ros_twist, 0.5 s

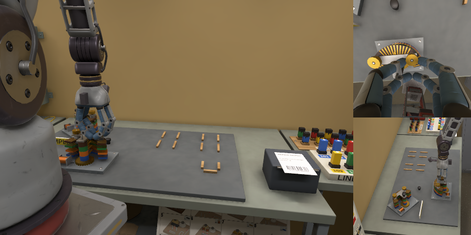R 617 183 114, 0 0 -100, 21 -98 0, 22, tips 18 -19 146, 18 19 146, -18 8 143, -18 -8 143. Base. Camera 84 -312 388, 87 38 -31, 40 -92 1

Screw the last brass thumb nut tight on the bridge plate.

twist: {linear: {x: 0.011, y: -0.004, z: 0.000}, angular: {x: 0.00, y: 0.01, z: 0.17}}
gripper: {position: 0.028}
thumb: {thumb_x: 0.002, thumb_y: -0.004, thumb_z: 0.003}
index: {index_x: 0.000, index_y: -0.001, index_z: 0.002}
middle: {middle_x: 0.000, middle_y: 0.013, middle_z: 0.007}
ring: {ring_x: 0.000, ring_y: -0.014, ring_z: 0.007}
cmd_vel: {linear: {x: 0.000, y: 0.000}, angular: {z: 0.000}}
